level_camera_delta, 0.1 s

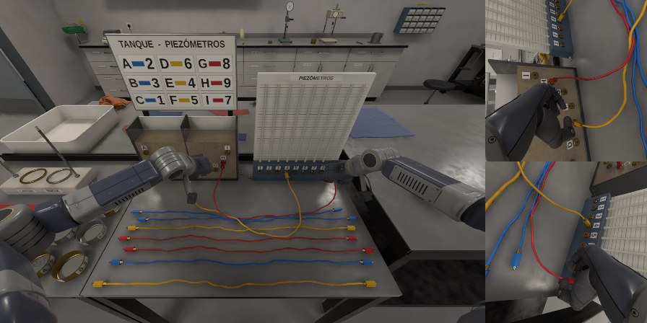R 366 546 495, 44 83 35, -87 29 40, 7, tips 17 32 107, 18 63 108, 6 43 74, -10 40 66, -22 39 60. L -171 505 487, -40 82 41, -81 -10 -58, 7, tips 18 -32 106, 18 -63 107, 6 -44 74, -10 -40 66, -21 -39 60. Base. Head 0 41. Camera 622, 0 66 75, 100 0 0

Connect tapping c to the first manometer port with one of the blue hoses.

R497503480499525503501t500500500i500500500m500500500r500500500l501500499 L448519481501486500501t500501500i500500500m500500500r500500500l500500500 B500500500 E499500
